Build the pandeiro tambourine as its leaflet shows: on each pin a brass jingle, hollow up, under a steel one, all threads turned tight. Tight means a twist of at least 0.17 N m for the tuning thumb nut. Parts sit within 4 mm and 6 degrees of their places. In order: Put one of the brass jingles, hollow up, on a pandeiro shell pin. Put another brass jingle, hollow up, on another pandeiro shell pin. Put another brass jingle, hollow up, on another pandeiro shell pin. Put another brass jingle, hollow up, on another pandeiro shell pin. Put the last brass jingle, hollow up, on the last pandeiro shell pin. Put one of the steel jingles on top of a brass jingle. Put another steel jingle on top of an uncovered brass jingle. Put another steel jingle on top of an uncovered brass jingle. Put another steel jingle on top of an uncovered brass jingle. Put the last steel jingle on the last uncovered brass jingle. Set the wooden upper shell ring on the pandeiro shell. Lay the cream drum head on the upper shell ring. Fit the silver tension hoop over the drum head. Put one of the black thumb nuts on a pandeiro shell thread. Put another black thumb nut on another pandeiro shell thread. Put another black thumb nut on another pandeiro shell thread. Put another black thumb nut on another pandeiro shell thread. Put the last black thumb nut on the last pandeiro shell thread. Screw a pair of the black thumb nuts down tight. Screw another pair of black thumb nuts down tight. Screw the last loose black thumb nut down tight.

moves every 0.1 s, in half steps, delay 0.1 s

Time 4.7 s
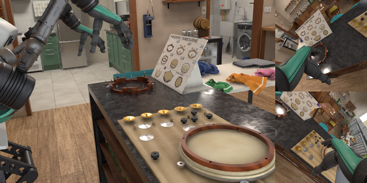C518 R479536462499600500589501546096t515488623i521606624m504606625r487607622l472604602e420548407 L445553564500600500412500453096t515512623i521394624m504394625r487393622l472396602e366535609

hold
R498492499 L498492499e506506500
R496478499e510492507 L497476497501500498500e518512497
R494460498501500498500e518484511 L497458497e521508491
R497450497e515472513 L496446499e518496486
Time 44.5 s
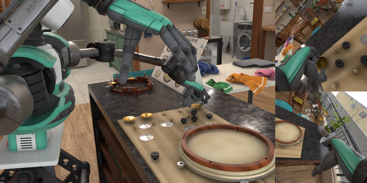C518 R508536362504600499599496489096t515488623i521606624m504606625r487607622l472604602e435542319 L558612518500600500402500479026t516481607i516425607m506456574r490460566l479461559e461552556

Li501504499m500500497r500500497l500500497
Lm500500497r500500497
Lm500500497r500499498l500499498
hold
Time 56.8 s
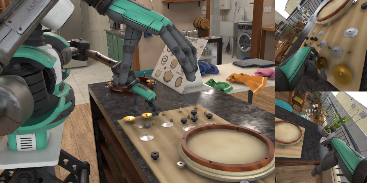C518 R508536362504600499599496489096t515488623i521606624m504606625r487607622l472604602e435542319 L506612499500600500406500534025t516481607i516425607m506456568r490460560l479460554e429551572

L500480500
L499474502
L499462502500498500500
L497454510500494500500
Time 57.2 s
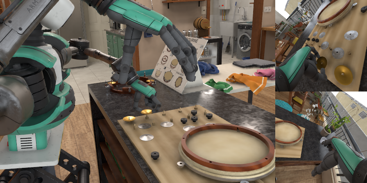C518 R508536362504600499599496489096t515488623i521606624m504606625r487607622l472604602e435542319 L506608499500600500406500534025t516481607i516425607m506456567r490459560l479459554e428550573

L494452524500486500500
L495456543500478500500
L500468559499472502500
L506480574499468502500
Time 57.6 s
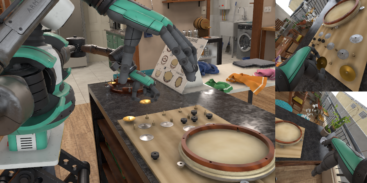C518 R508536362504600499599496489096t515488623i521606624m504606625r487607622l472604602e435542319 L505598504501600500403501524025t516481607i516425607m506456567r490459560l479459554e423548573

L512488588502464501500
L511494599502462501500
L504498604500464500500
L490498605500464500500
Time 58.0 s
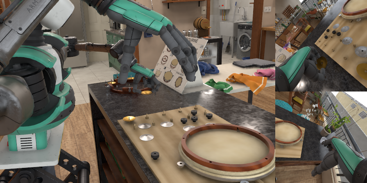C518 R508536362504600499599496489096t515488623i521606624m504606625r487607622l472604602e435542319 L506595523500600500400500498025t516481607i516425607m506456567r490459560l479459554e414547574

L478498602502462501500
L469498592502462501500
Re500498500 L463500582500462500500e442506490
L459500578500462500500e443510488
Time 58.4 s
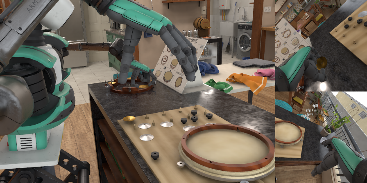C518 R508536362504600499599496489096t515488623i521606624m504606625r487607622l472604602e435542319 L502595544500600499404500471025t516481607i516425607m506456567r490459560l479459554e401547573

L453500577502464501500
L447502578502464501500
L442502580502462501500
L438502583502462501500
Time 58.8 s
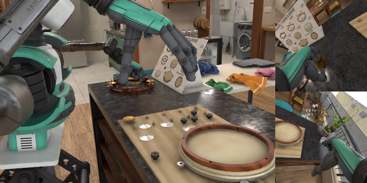C518 R508536362504600499599496489096t515488623i521606624m504606625r487607622l472604602e435542319 L492595561500600499416500445025t516481607i516425607m506456567r490459560l479459554e388548569

L438502583500462500500e446506474
L439502581500462500500e457508475
L441502582502464501500e460504477
L444504581502464501500e474502482
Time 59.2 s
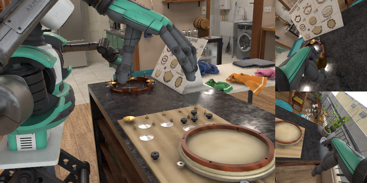C518 R508536362504600499599496489096t515488623i521606624m504606625r487607622l472604602e435542319 L478595579501600499435500424025t516481607i516425607m506456567r490459560l479459554e376549564

L449506579500464500500e482502486
L459508569500470500500
L472508553501478503500
L487504534502488501500
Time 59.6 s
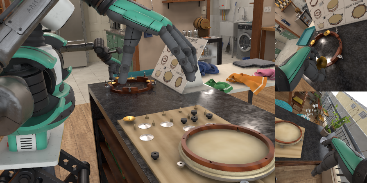C518 R508536362504600499599496489096t515488623i521606624m504606625r487607622l472604602e435543319 L467597596501600499456500410025t516481607i516425607m506456567r490459560l479459554e371549560

hold
hold
hold
hold
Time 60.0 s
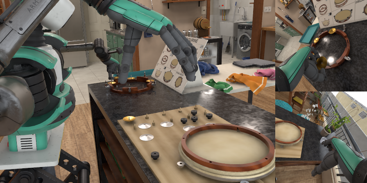C518 R508536362504600499599496489096t515488623i521606624m504606625r487607622l472604602e435543319 L465597600500600500461500408025t516481607i516425607m506456567r490459560l479459554e371549560

hold
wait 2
L501516494
L504532488
L506536489
